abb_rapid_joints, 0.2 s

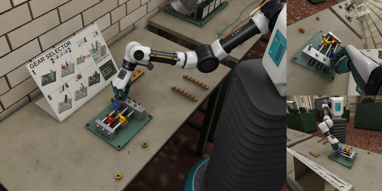R joints 40 2 65 28 -79 -45, 613 -174 942, -2 0 -100, 70 71 -1, 3, tips 14 36 124, 23 52 126, 6 56 125, -10 41 61, -22 40 55. Torso joints 458. Base. Camera 650 798 1954, -9 -69 -72, -99 12 1
MoveAbsJ [40.1,2.4,64.7,28.2,-79.5,-45.0], vmax, fine, tool0;
g_MoveTo 3.3;
Set_thumb [14.2,35.6,124.4];
Set_index [23.5,51.6,126.0];
Set_middle [5.9,56.1,125.3];
Set_ring [-10.2,40.9,61.3];
Set_little [-21.6,40.2,55.1];
Set_torso [458.5];
Set_base [0.0,0.0,0.0];

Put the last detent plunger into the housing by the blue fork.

MoveAbsJ [40.6,2.4,63.9,28.3,-79.6,-45.0], vmax, fine, tool0;
g_MoveTo 0.0;
Set_thumb [14.2,36.6,123.9];
Set_index [23.7,53.1,125.2];
Set_middle [5.9,55.6,125.8];
Set_ring [-10.4,41.1,61.3];
Set_little [-21.3,40.2,54.9];
Set_base [0.1,-0.3,0.0];
